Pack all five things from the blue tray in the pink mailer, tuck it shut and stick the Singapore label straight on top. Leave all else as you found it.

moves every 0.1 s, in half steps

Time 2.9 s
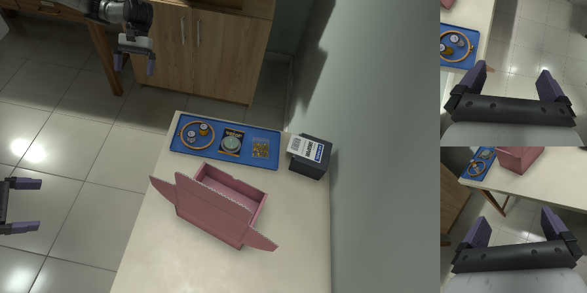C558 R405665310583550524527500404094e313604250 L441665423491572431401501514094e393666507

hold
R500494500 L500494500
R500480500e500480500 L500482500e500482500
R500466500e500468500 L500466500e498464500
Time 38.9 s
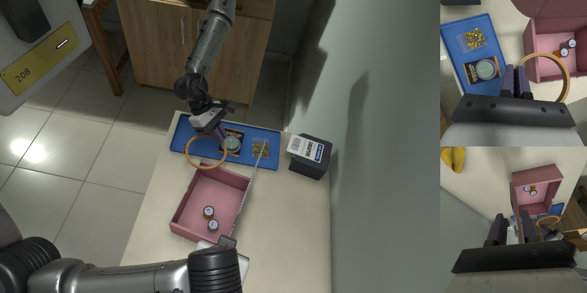C558 R512651280512594532407500536030e427627267 L514677370551577462440500420006e510611460

L512506393500494500500
L512510391498494500500
L512510393498492498500
L512510395500494500500
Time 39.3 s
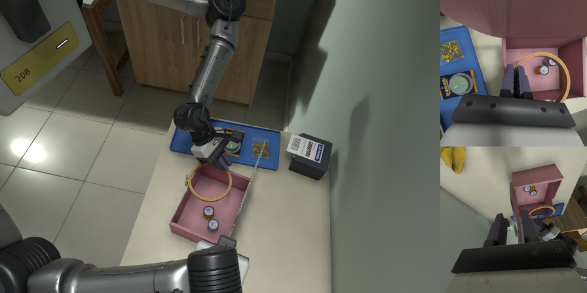C558 R512651280512594532407500536030e427628267 L517679344554577465445500416006e511614437

L512510397500494500500
L509508414
L506506436498496500500
L504502468
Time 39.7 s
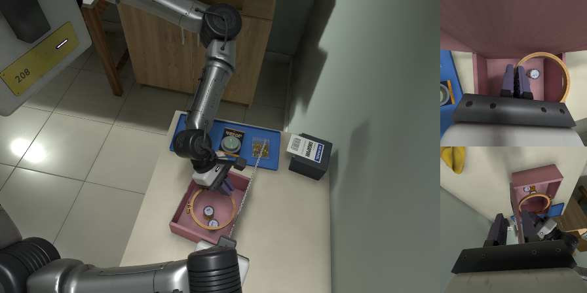C558 R512651280512594532407500536030e427628267 L519681328555577466448500415006e508617419

hold
hold
hold
L502528502
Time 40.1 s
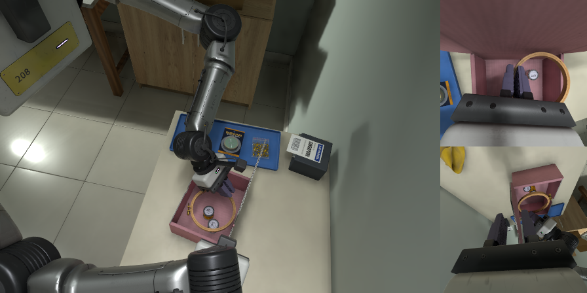C558 R512651280512594532407500536030e427628267 L519681327555576466448499415006e508618418

L502558502
L500580502
L498584500
L498580500
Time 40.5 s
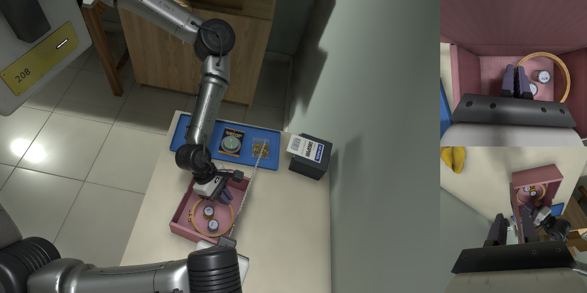C558 R512651280512594532407500536030e427628267 L519698327555577466448500415006e505626416

L500570500
L500550500
L500532500
L500516500
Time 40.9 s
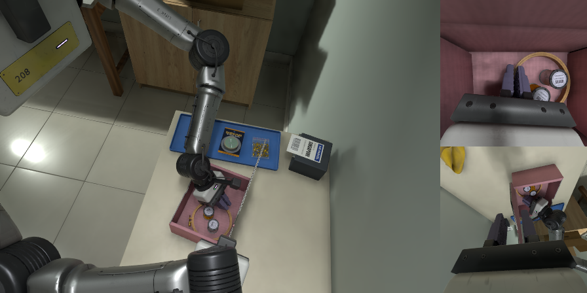C558 R512651280512594532407500536030e427628267 L519708327555577466448500415006e501633415

L500506500
hold
hold
hold
L500500500500500500512
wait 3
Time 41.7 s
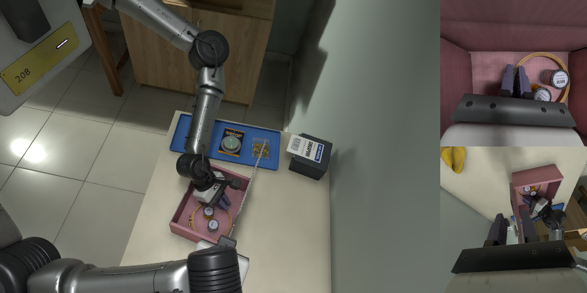C558 R512651280512594532407500536030e427628267 L519708327555577466448500415007e501634415

hold
hold
L500486500
L500458500e516470504
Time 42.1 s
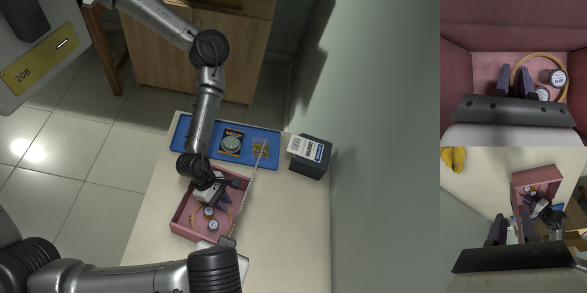C558 R512651280512594532407500536030e427628267 L519706327555577466448500415018e501633415

L502428502
L503406504
L503406523
L505418553500502498500
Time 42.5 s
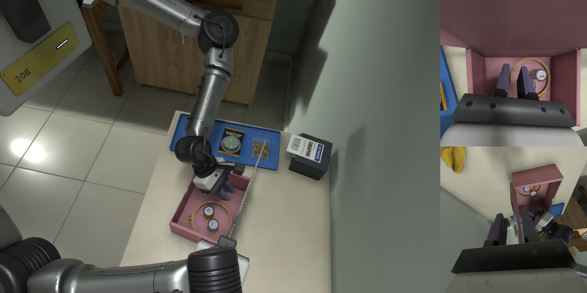C558 R512651280512594532407500536030e427628267 L519687331555576466448500415018e507622419

L509444582499504496500
L511468598499504496500
L510486606498504498500
L510500608498506498500
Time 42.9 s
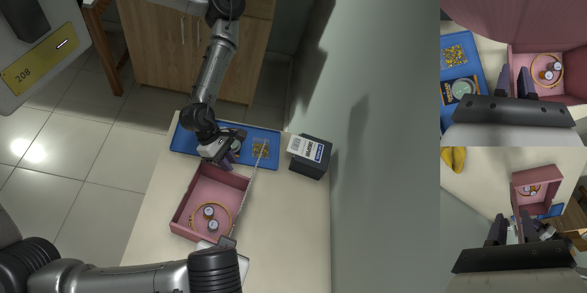C558 R512651280512594532407500536030e427628267 L521681349556574464445500416018e511616440

L510512606497506496500
L508520606
L508526606498504498500
L508528604499506496500e475496598
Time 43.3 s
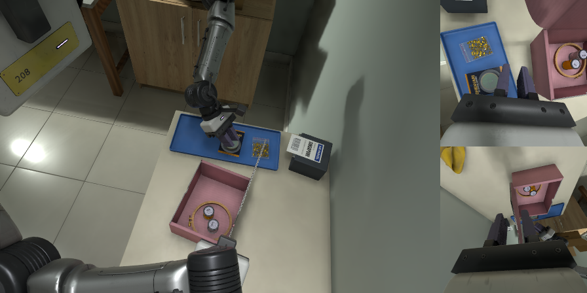C558 R512651280512594532407500536030e427628267 L523685374556572460442500419018e508615462

L508526592499504496500
L507518571498504498500
L504512545
L502506518
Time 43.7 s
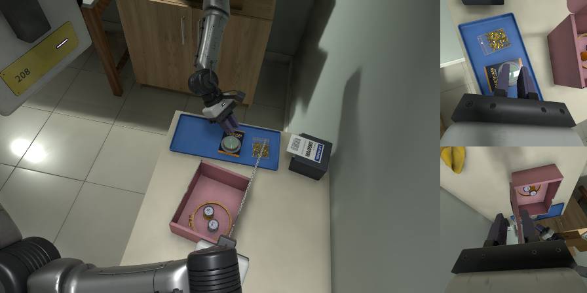C558 R512651280512594532407500536030e427628267 L524688387557571458440500420018e503615477

hold
L500500498
hold
hold
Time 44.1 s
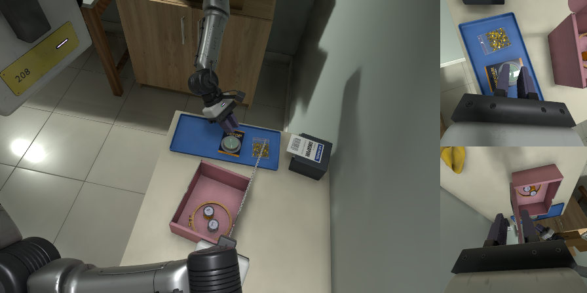C558 R512651280512594532407500536030e427628267 L524688387557571458440500420018e503615477

L504510497500500500540
L509520493500500500540
L513532490500500500540
L515538490500500500540
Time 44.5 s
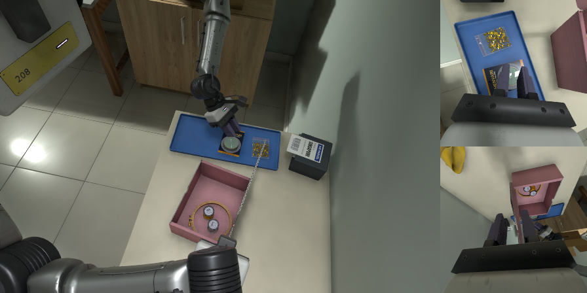C558 R512651280512594532407500536030e427627267 L526693386557571458440500420021e504617475

L513538492500500500540
L509534493498500500540
L504532497500500500539
L502530498
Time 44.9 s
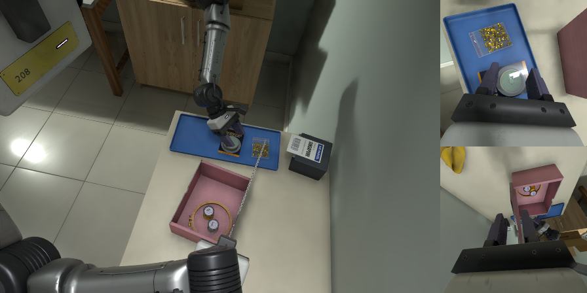C558 R512651280512594532407500536030e427627267 L528701384556571458440500420057e503622472

L502528500
L502526500
L500522500
L500518500
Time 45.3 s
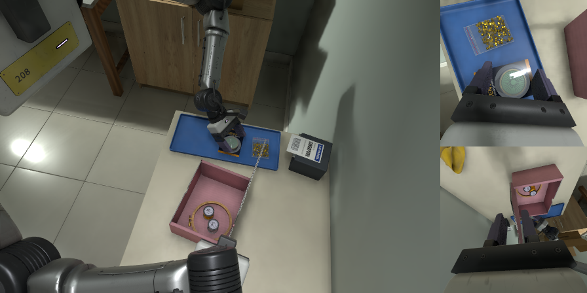C558 R512651280512594532407500536030e427627267 L528706384557571458440500420074e503625470

L500510500
L500504500
hold
hold
L500500500500500500472
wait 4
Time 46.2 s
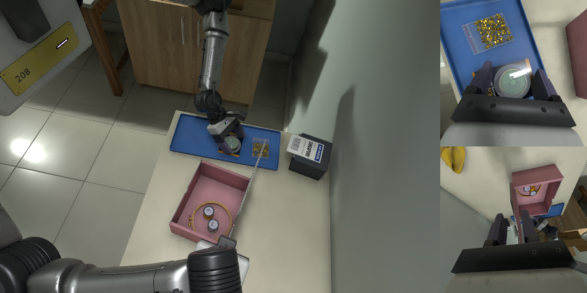C558 R512651280512594532407500536030e427627267 L528707384557571458440500420074e503626470

hold
hold
hold
hold
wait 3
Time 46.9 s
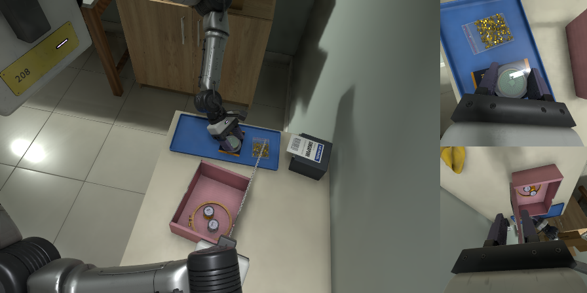C558 R512651280512594532407500536030e427627267 L528707384557571458440500420054e503626470

L500474500
L498444498
L496422483500502500500
L493416463500506500500e520450488
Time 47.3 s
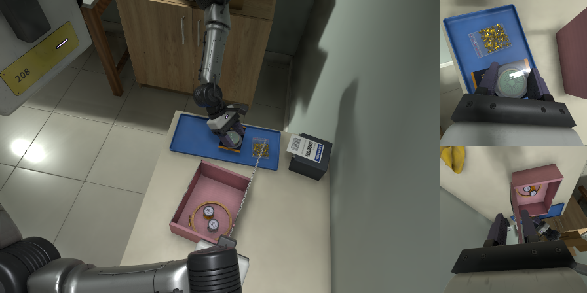C558 R512651280512594532407500536030e427627267 L528697383556571457440500420054e504620472

L486424438500512500500e525454467
L482436421500516500500
L478444410500516502500
L478450408500516502500
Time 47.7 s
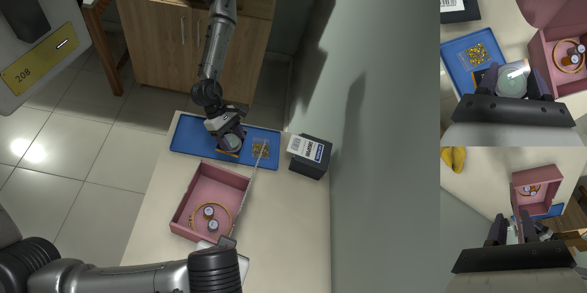C558 R512651280512594532407500536030e427628267 L524683368552571452432500427054e509612462

L476458404500518500500
L477468402500518500500
L473480400500518500500
L473492398500518500500
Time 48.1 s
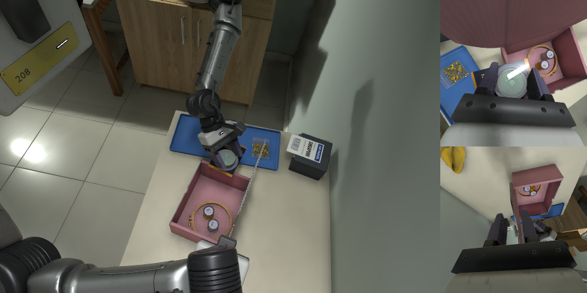C558 R512651280512594532407500536030e427628267 L519676347545571446423500436054e512608445

L475504398500516500500
L475512398498516500500
L475516400498516500500
L474516404498516500500
